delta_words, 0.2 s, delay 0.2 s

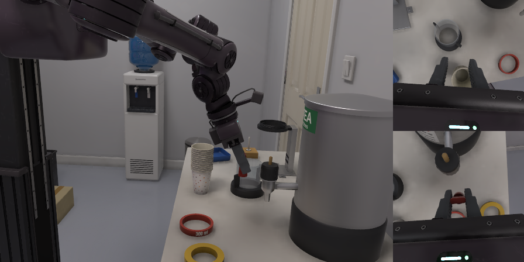R 123 285 745, 42 91 -3, -6 0 -100, 21. L 81 222 1002, 40 91 -13, -31 0 -95, 36. Base. Camera 475, 1 26 96, 100 -3 0

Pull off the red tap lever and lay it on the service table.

R left 13 down 95 near 11 tipaway 0 close 21 L right 0 B500500500
